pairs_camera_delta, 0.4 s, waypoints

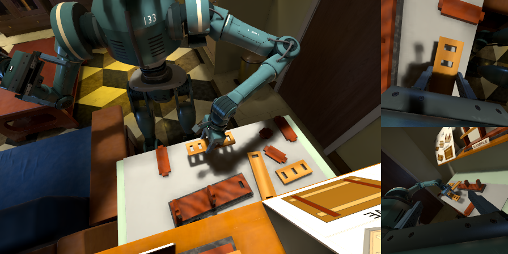R -375 -122 482, 96 27 0, -26 95 -14, 110. L 64 69 706, -22 62 75, -27 -78 56, 55. Base. Camera 705, -7 -57 -82

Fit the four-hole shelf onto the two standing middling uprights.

R: position x=+0 y=+0 z=+0 | L: position x=-45 y=+63 z=-135 rotation rx=-0.1 ry=-2.4 rz=-3.4 grip=-10
